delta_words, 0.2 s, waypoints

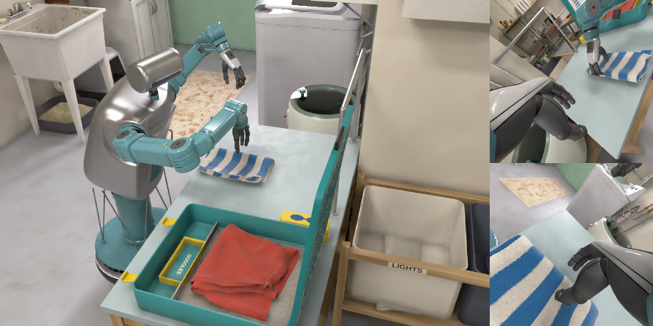R -54 1023 1574, -4 99 -13, 31 13 94, 55, tips 15 12 125, 21 82 125, 4 82 125. L -83 871 1830, 0 100 0, -72 0 69, 50, tips 15 -14 125, 21 -79 126, 4 -79 126. Base. Camera 1893, -2 57 82, 100 4 0

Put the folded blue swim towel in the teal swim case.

R down 7 open 1t500500500i500499500m500500500 L right 0t500500500i500499500m500500500 B500500500
